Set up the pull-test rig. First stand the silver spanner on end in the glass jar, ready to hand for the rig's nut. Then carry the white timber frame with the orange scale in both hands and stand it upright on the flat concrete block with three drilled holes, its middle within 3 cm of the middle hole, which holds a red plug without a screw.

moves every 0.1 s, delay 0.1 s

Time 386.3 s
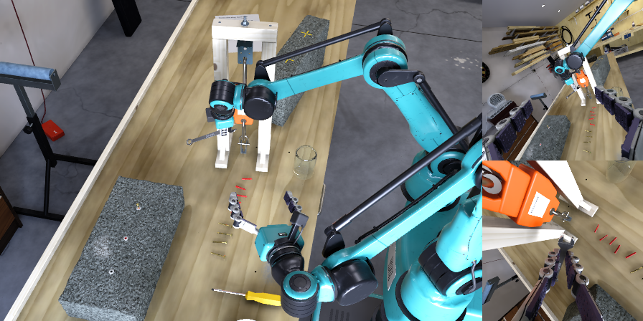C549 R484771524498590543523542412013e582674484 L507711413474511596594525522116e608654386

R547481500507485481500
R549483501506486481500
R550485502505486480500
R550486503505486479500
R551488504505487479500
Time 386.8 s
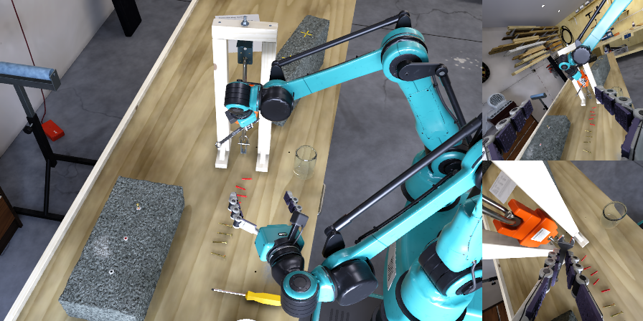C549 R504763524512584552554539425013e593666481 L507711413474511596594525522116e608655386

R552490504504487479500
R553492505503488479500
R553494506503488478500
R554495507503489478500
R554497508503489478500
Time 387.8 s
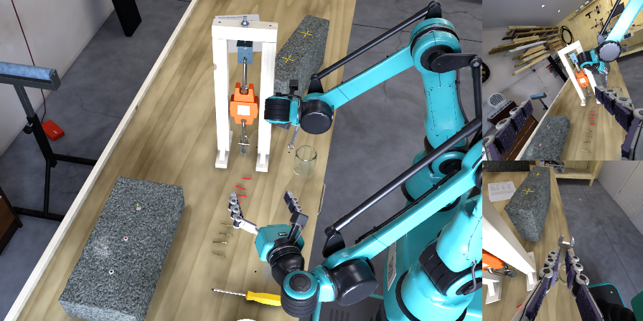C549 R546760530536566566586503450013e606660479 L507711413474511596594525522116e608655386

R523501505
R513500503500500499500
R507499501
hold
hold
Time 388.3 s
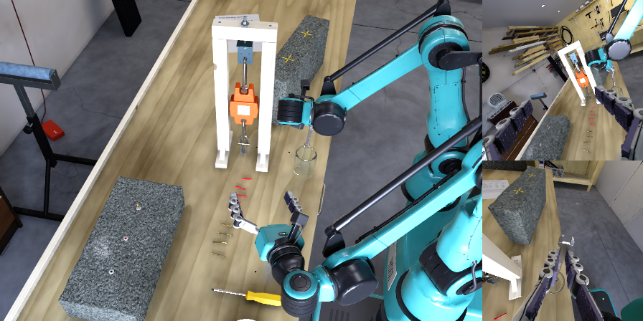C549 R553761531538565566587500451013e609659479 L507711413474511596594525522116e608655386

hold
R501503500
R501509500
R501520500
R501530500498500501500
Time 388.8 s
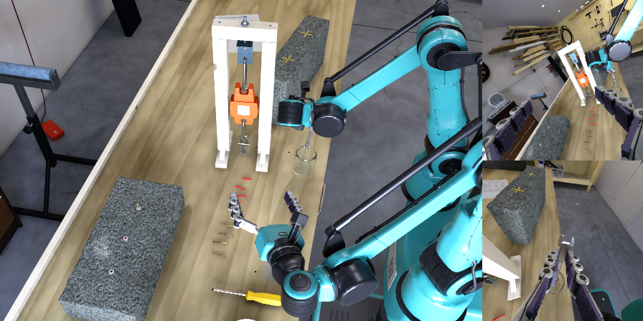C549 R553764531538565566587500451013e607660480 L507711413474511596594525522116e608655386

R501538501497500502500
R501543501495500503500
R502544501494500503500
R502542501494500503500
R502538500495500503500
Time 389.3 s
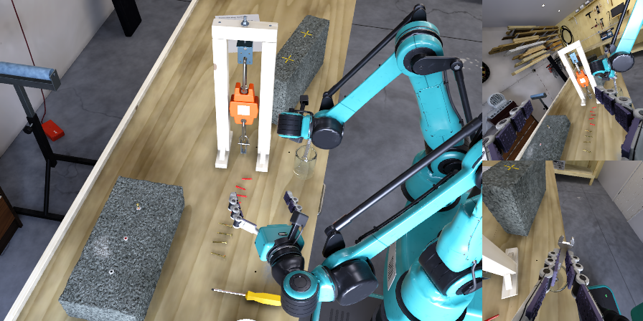C549 R553781532536569562587500451013e595665482 L507711413474511596594525522116e608655386

R501533500496500503500
R501526499497500502500
R501519499
R501512500498500501500
R501508500
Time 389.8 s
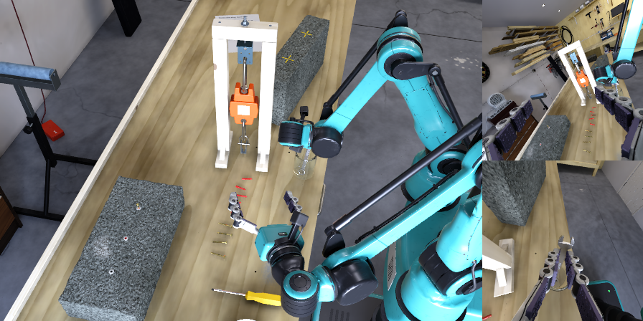C549 R553792532534573560587500451013e588670484 L507711413474511596594525522116e608655386

hold
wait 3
R501499500500500500500
hold
hold
hold
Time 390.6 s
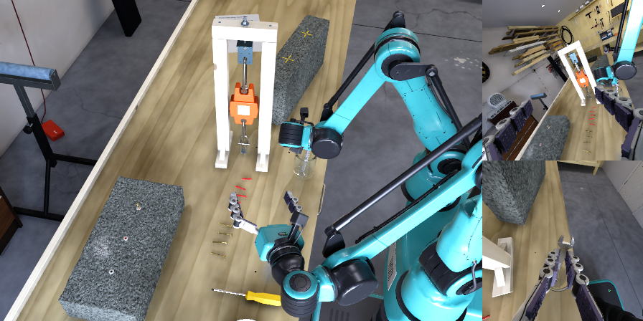C549 R553793532534573560587500451013e587670484 L507711413474511596594525522116e608655386

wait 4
R501499500500500500521 L499499506
R501498500 L497499513500501502500
R499494497 L493500525499502507500
R496488493 L490501535499504512500
R492478487501502503500 L489501538498506517500
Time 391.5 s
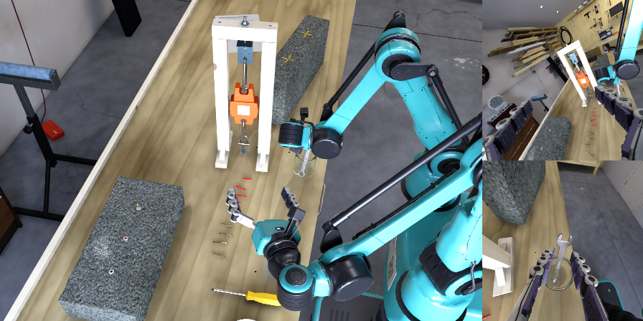C549 R553792531534573560587500451034e587670484 L506711418475510596593529521116e607655386

R490469484502504507500 L489501536498507521500
R490468484504507513500 L490500533498508523500
R492472487506509518500 L491500531498508524500
R493478490507510521500 L492500530498508524500
R493482493507510522503 L491501530498508524497
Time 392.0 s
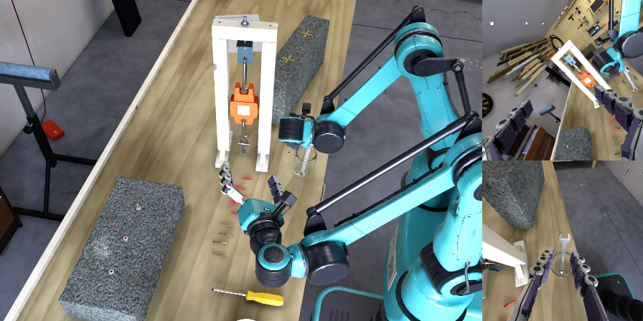C549 R549781525526575561580518443034e599663480 L500712433484507598581558509116e598656386

R493483494507511522500 L491501530498508523500
R493483495507511522505 L491501530498508523493
R493483495507511522500 L492500530498508523500
R492483495508511522500 L492500530498508524497
R492484495508511522500 L492500529498508524500
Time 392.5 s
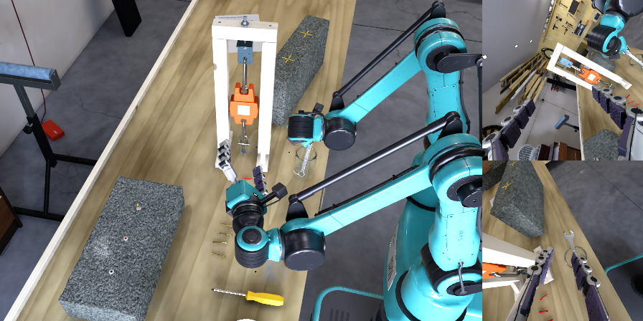C549 R545774523513575565561546435039e608659477 L496713446494506600558581499106e590658388

R492484496508511522504 L492501529498508524496
R492483497507511522500 L491501529498508523500
R492483497507511522500 L491501530498508523496
R491483497507510522500 L492501530498508524500
R491483497508511522504 L492501530498508524496
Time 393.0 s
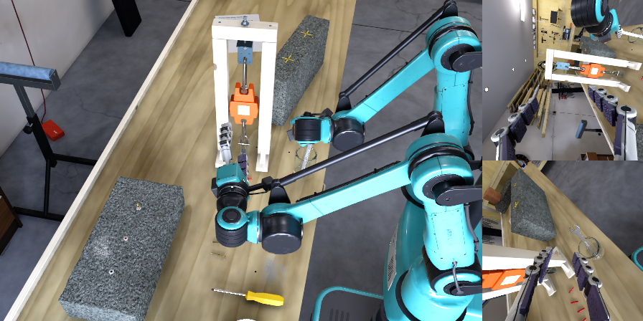C549 R541768521502570572533567434043e614657476 L492714457503508600528596491098e582661391

R491483497508511522500 L492501529498507524500
R491483497508511523500 L491501529498507523497
R491483497507511523500 L491501529497507523500
R491483497507510522504 L491501529497508524496
R491483498507511522500 L492501529498508524500
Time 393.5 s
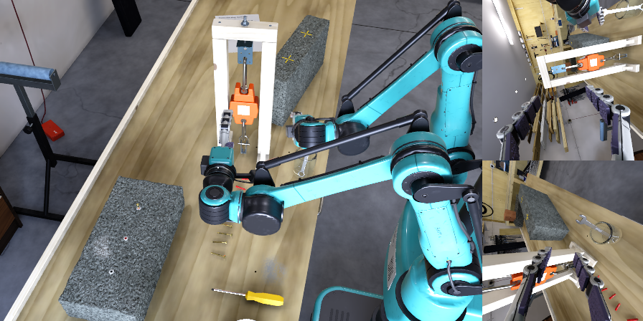C549 R537762520493561579500579439051e616657474 L488715469510514599494599487087e577664394

R491484498508511522500 L491501529498508524496
R491483497508511522500 L491501529498508523500
R491483497508511522504 L491501529498508523496
R491483497507511522500 L492501529498508524500
R492483498507511522500 L492501529498508524496
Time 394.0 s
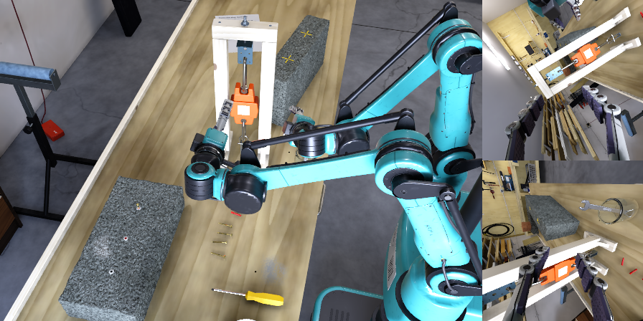C549 R533756519488550586467580450055e614657473 L484716481516521596461591486079e571667399

R492483498508511522500 L492501530498508524500
R492483497508511522505 L491501530498507524497
R491483497508511522500 L491501529498507524500
R491483497508511522500 L491501529498507524496
R492483497508511522500 L491500529498508523500
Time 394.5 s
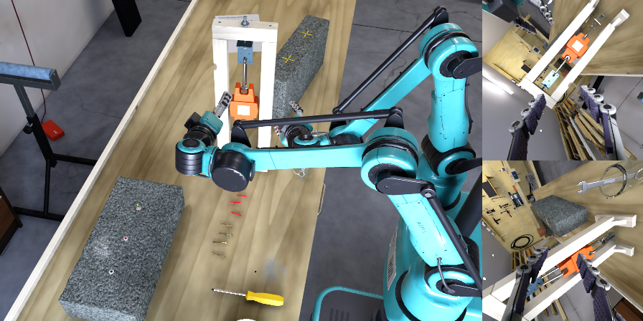C549 R530750518489538592439571463060e610659471 L480717492518529594434574489069e568670403

R491483497507511522503 L492501529498508523500
R492483498507511522500 L492502529498508524500
R491483500508511522500 L493502530498508524497
R491484502508511522500 L494502530498508524500
R490485504508511522500 L494503530498507524500
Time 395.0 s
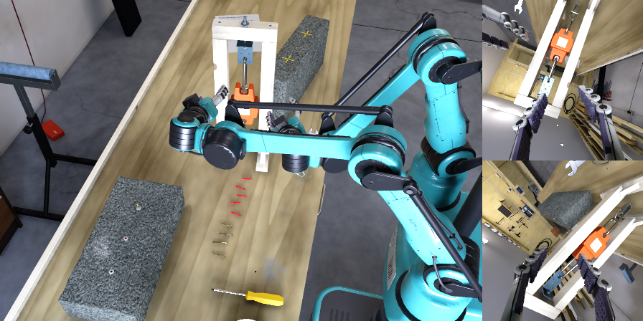C549 R526744517494526596416551481063e604661469 L476719504518538591413549497064e564674408

R490486506508511522500 L496504530498507524500
R490487508508511522500 L497504530498507524500
R491489511508511522500 L498505532498508524500
R491491513507511522500 L500507535498508523500
R491492516507510521500 L504511542498506520500
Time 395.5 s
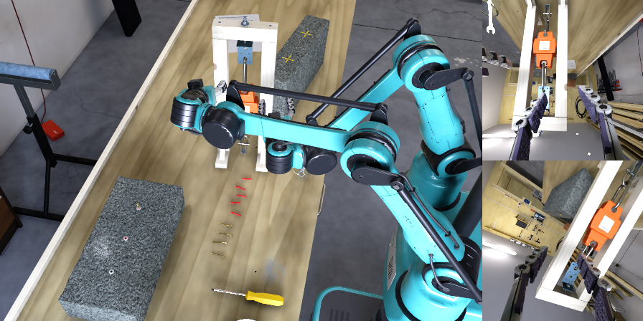C549 R521739520503515599403524499063e596665469 L474721516514546588402517506064e562677414

R490493520507510520500 L508514547498505516500
R489495525505507515500 L513515545499503510500
R488496529504505510500 L515514539
R490497526 L514511527
R493498519 L511507517
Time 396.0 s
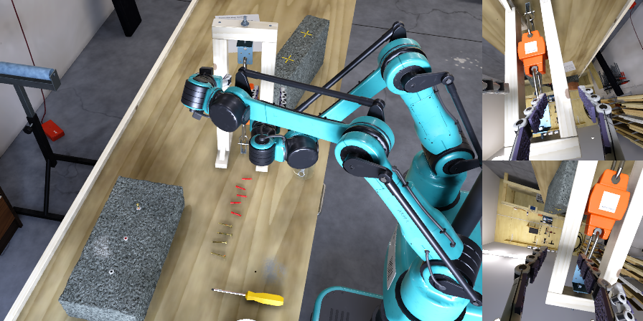C549 R516737531512509599401501512063e588669473 L478728535511550586401500512064e562682423

R497498510 L507503508
hold
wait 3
R501499499
hold
R501499498 L502497498
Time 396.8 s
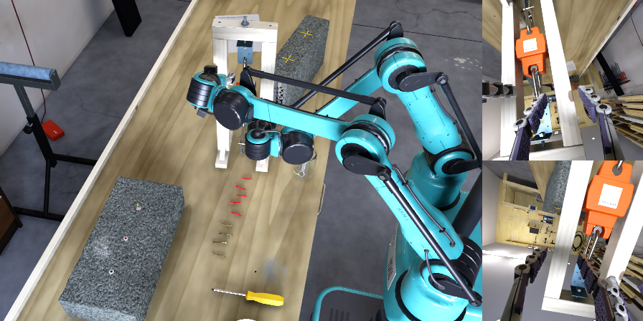C549 R515737534512509599401500512063e587670474 L479729537510550586401500512064e562682424

R501499498
hold
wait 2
R501499503 L502500503
R502499507 L503503508
R504500515500499500500 L504509517
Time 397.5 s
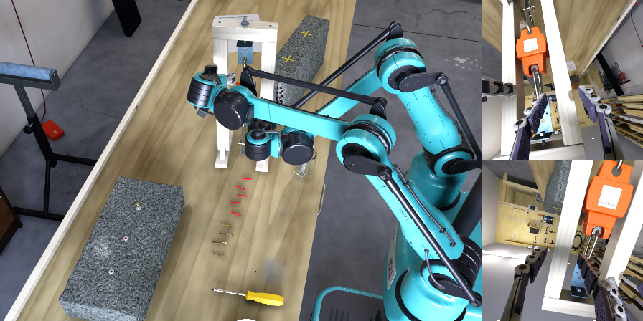C549 R515738534512509599401500512063e587670474 L479729537510550586401500512064e562682424

R505500522 L505513524500499501500
R505501526 L505515527
R505500525 L505515526
R504500519 L504512521
R503499512 L503508514
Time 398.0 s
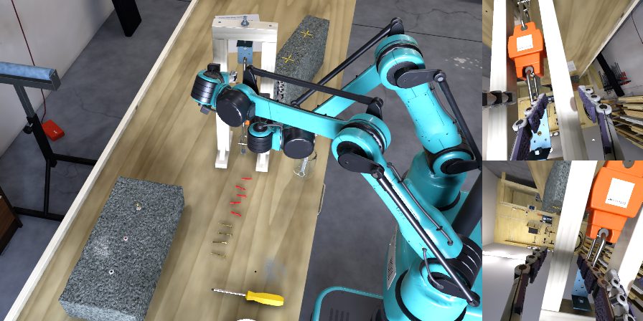C549 R516738543511509599401500511063e587669477 L481735547509550586401500511064e561687430

R502499506
L502500502
hold
R501498499500500500460 L501498499500500500460
R501498499500500500460 L501498499500500500460
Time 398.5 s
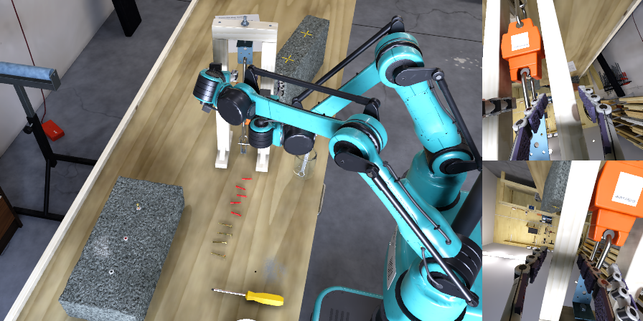C549 R517739546511509599401500511063e587669478 L481736550509550586401500511064e560688431

R501498499500500500460 L501498499500500500460
R501498499500500500460 L501498499500500500460
R501498499500500500490 L503498498500500500460
R501498499500500500490
R501498499500500500490
R501494499 L503494499
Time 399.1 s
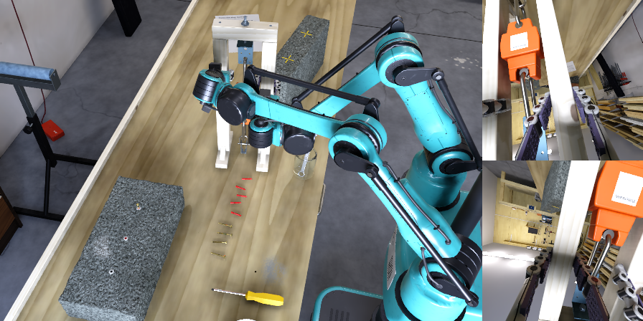C549 R517739546511509599401500511041e588669478 L481736550509550586401500511041e560688431

R501489499 L503489499
R501480499 L503480499
R502472498 L503472498
R502471497 L503470497
R501474497 L503474497
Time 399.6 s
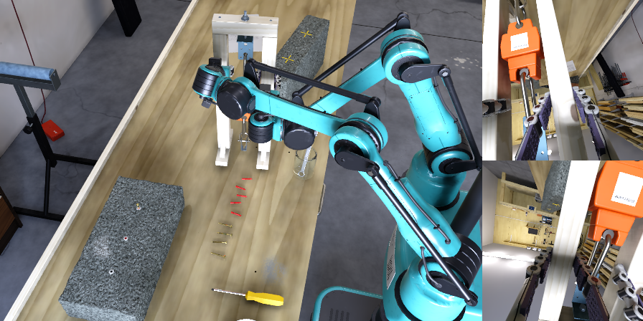C549 R517733546511510599401501511041e592666478 L481730550509551586401500511041e561687431

R500481498 L502482497
L501489498
hold
R501495498
hold
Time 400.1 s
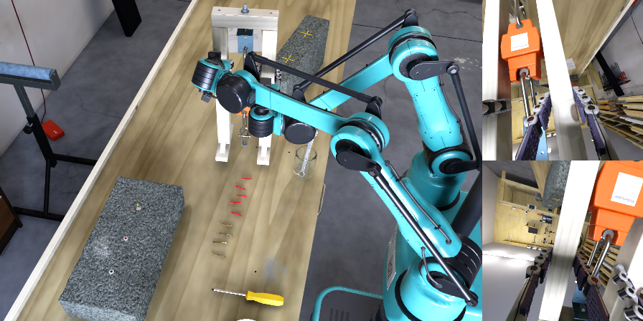C549 R517729546511510599401501511041e594665478 L481727550509551586401500510041e561687430

hold
R499494495 L500494495
R496492492 L497492492
R491488486 L492489485
R486485479 L487485479501500500500
R479479472501498501500 L480479470501499500500
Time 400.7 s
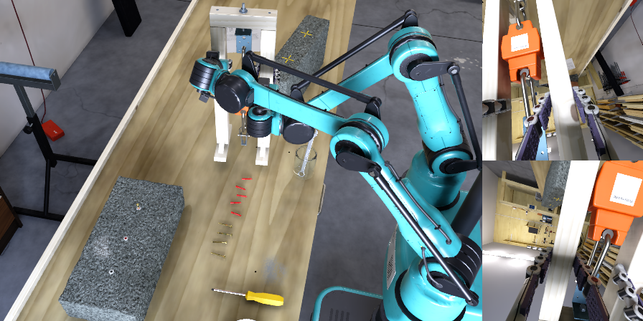C549 R515727544511510599401501511041e594665477 L479725548509551586401500511041e561686430

R474475466501496501500 L475475461501497500500
R470470462501492501500 L470470453501493500500
R468468461501488501500 L468467446501488500500
R467467463501483501500 L468466441501483500500
R467467466501478501500 L469466439501479500500
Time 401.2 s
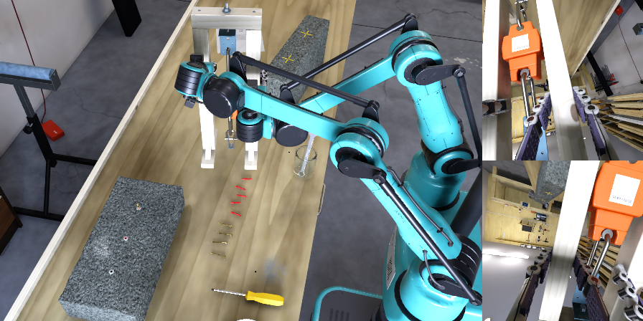C549 R503718531502510599400500502041e595665473 L467716532501551586400500502041e560683423

R467468468501476500500 L471467439501477500500
R467469469501475500500 L473469439501476500500
R465472470501474500500 L473471439501475500500
R463474469501474501500 L473474439501475500500
R461476468501474501500 L474476439501475500500
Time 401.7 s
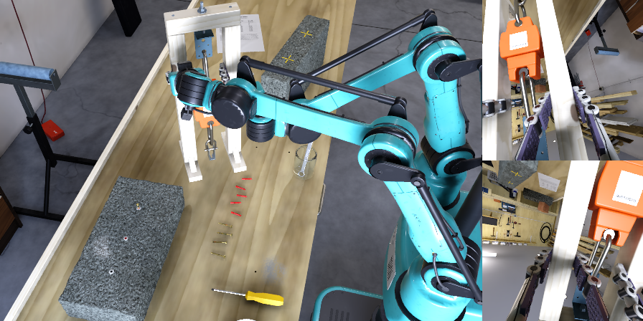C549 R489707518470510595405500470041e605660471 L455705507473550582405500469041e569671411

R460479467501474501500 L474478439500475500500
R458482467501474501500 L475481439500474500500
R457485466501474501500 L475484439500474500500
R456488465501474501500 L476487440501474500500
R455490464501474501500 L477490441501475501500
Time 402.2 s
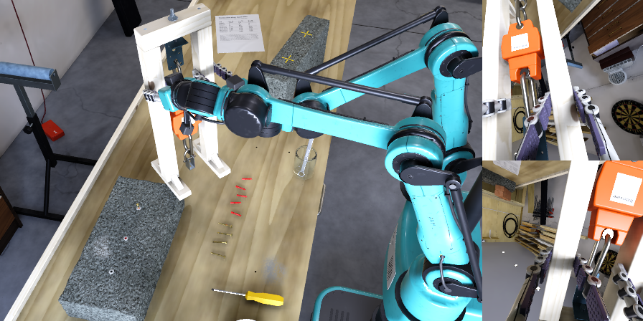C549 R470700504435510576424500435041e610658471 L443698481444551565424500435041e580663402

R454494463501474501500 L477493442501475501500
R453496463501474501500 L478496443500475501500
R452499462500474500500 L478499444500475501500
R452501462500475500500 L479500446500475501500
R451502460500475501500 L478502446500476501500
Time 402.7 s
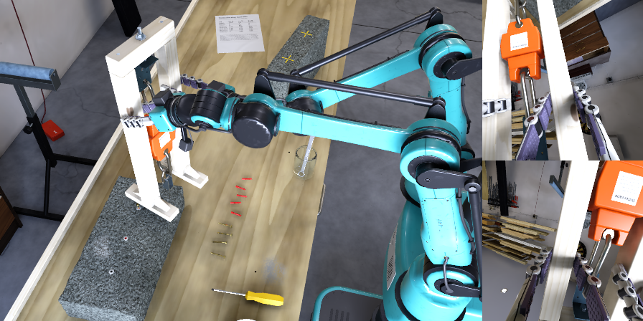C549 R450700489413509548451500413041e606660471 L433698458424551542452500412041e584661399

R450503458500476501500 L477503447500477501500
R451505455500479501500 L475504447500480501500
R452506454500483501500 L472506447500483501500
R458507455500488501500 L471506451500489501500
R464507458501492501500 L473507456500493501500
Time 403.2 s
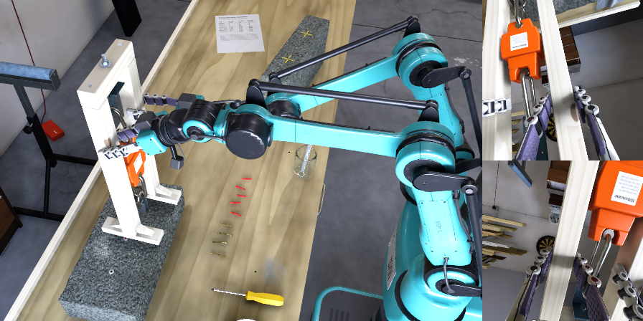C549 R432703473403509524476500403041e596664471 L423701438416551521476500403041e582662398

R473506465 L477506464
R480504472 L482504471
R487502481500499501500 L488501480
R492500487 L493499487
L497498494500500501500
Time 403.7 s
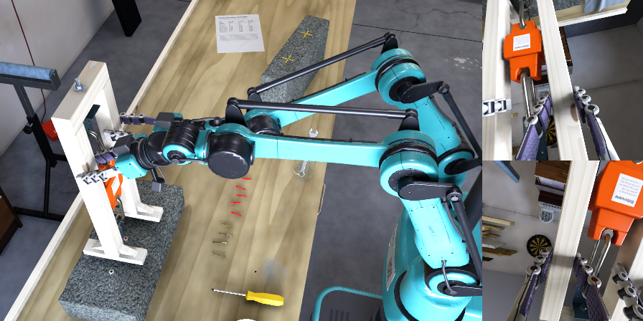C549 R421707460402509520480500402041e586671466 L413704425415551517480500402041e575665397

hold
hold
hold
hold
hold
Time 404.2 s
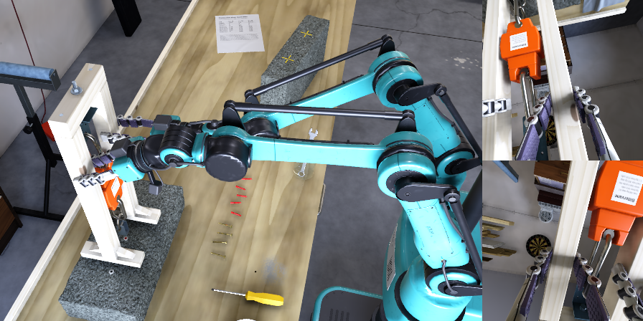C549 R420707459402509520480500402041e584673466 L413705424415550517480500402041e573665396

hold
R503498501 L503497501
R503500501 L503499501
R503502501 L503501501
R503503501 L503503501
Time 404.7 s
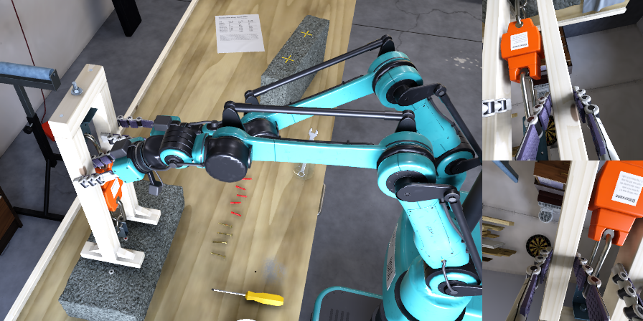C549 R420707459402509520480500402041e584673466 L412705424415550517480500402041e573665396

R503504501 L503503501
R503504501 L503503501
R503504501 L503503501
R503504501 L503504501
R502504501 L503504501
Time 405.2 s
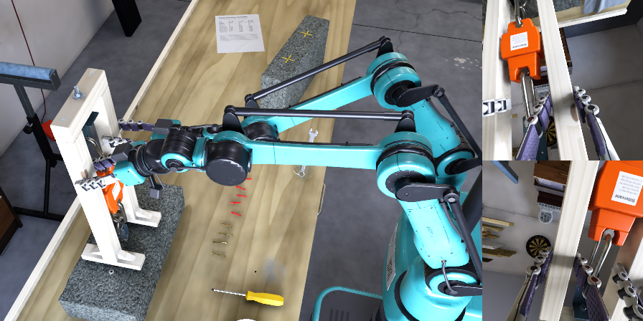C549 R420711459402509520480500402041e583673465 L413709424415550517480500402041e573665396

R502504500 L502504501
R502504500 L502503501
R503504500 L503503501
R503504500 L503503501
R503504501 L503504501
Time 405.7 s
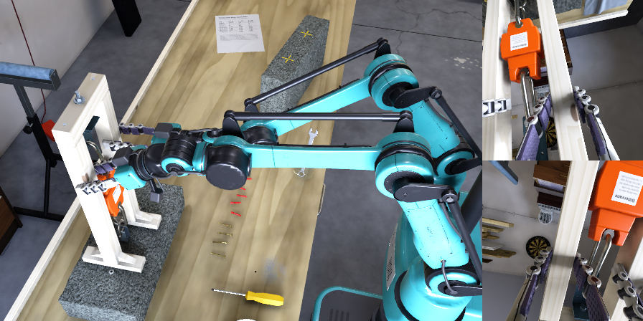C549 R420714459402509520480500402041e582674465 L412711424415550517480500402041e573666396

R502496500 L503496500
hold
hold
hold
R504496500
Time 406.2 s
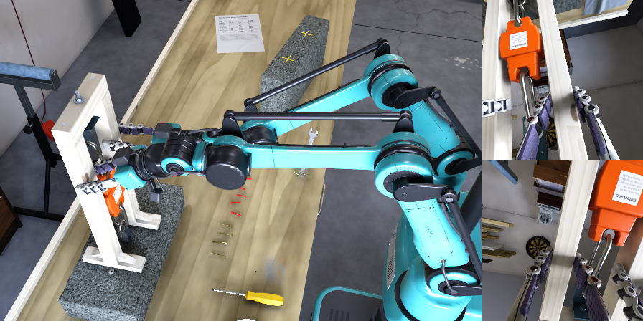C549 R420714460402509520480500402041e582674465 L412711424415550517480500402041e572666396

hold
R503496501 L503496501
hold
R502497501500500500523 L502497501500500500523
hold
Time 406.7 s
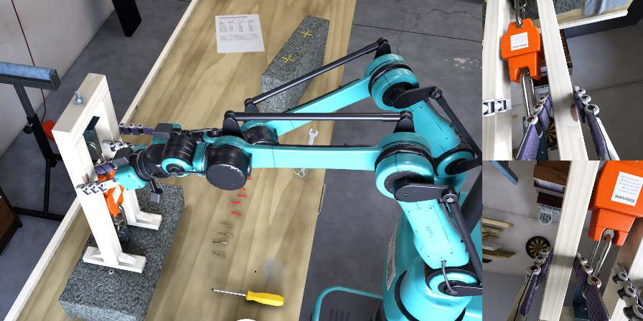C549 R420714459402509520480500402041e582674465 L412711424415550517480500402041e573666396

hold
hold
R501499501
hold
R502499501 L502498501
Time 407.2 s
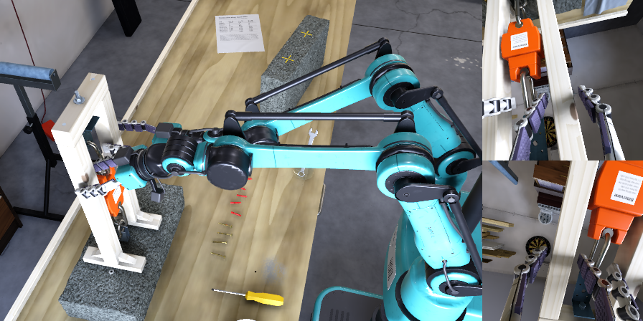C549 R420713459402509520480500402064e582674465 L413711424415550517480500402064e572666396

R508497500 L507495500
R516496498 L514490499
R529495495 L526484496
R542494493 L537477493
R555493495 L546471486
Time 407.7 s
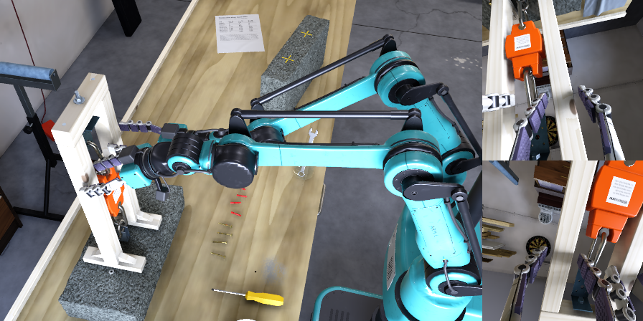C549 R427713458402509519481500402064e587670465 L419708423415550517480500402064e579663395

R563493500500500500511 L550468479500500500511
R564493509 L548468471
R561494516500500500521 L543471466500500500520
R550495519 L534476467
R539496518 L525482472
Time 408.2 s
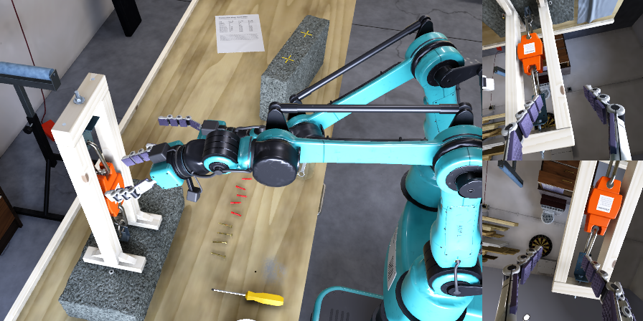C549 R451711461402509519481500402085e605660469 L437696412415550517480500402085e597656391

R524497512 L515488482
hold
hold
R502498502
hold
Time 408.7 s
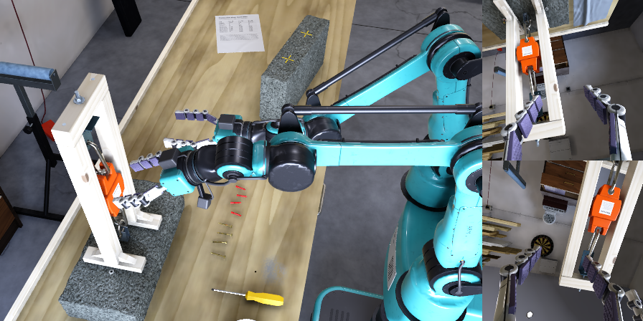C549 R456710464402509519481500402085e610658470 L440694407415550517480500402085e601655390

hold
hold
L502498500
R502498502 L502498501
hold
L502498502
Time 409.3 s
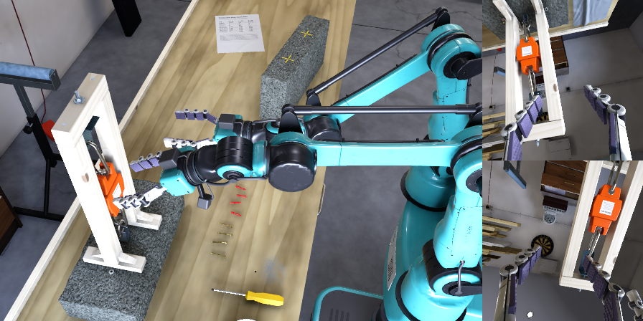C549 R457710464402509519481500402085e611658470 L440693407415550517481500402085e601655390

hold
R502498501
hold
hold
hold
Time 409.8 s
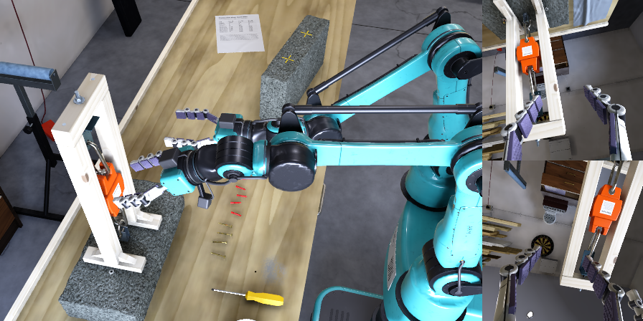C549 R457710464402509519481500402085e611658470 L440693407415550517480500402085e601655390

hold
hold
hold
hold
hold
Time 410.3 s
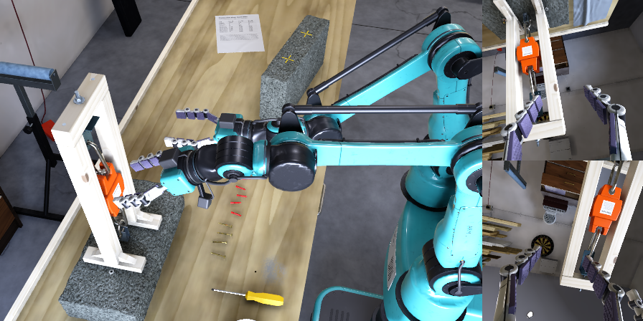C549 R457710464402509519481500402085e611658470 L440693407415550517480500402085e601655390

done
